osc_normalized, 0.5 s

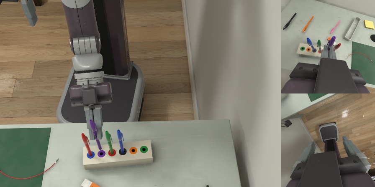R 347 -31 268, 0 0 -100, 0 -100 0, 94. L 569 216 121, 74 19 -64, 25 -97 0, 6. Camera 920 412 847, -55 -12 -83, -16 99 -4

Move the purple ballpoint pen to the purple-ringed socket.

[-0.001, 0.002, 0.000, 0.000, 0.000, 0.000, -1.00, 0.046, 0.013, -0.018, 0.000, 0.000, 0.000, 1.00]
